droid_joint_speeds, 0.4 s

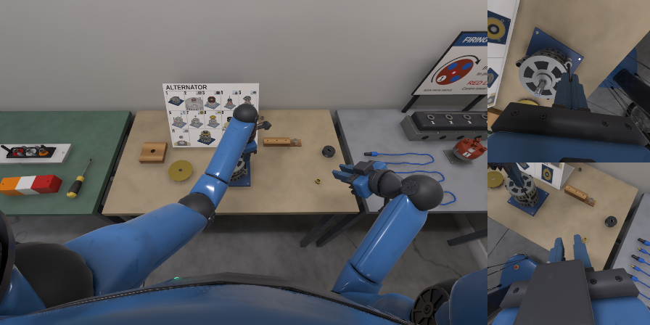R joints 29 -3 136 40 -103 -54, 456 -264 306, 60 38 -70, 65 -74 16, 20. L joints -20 30 75 0 -105 135, 579 35 172, 0 0 -100, -91 -42 0, 4. Torso joints 826. Base. Camera 98 5 888, 53 4 -84, 8 -100 0

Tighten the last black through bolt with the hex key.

[0.00, 0.00, 0.01, 0.00, 0.00, 0.00, 0.78, 0.00, -0.02, 0.03, 0.00, -0.01, -1.92, 1.00, 0.000, 0.000, 0.000, 0.000]
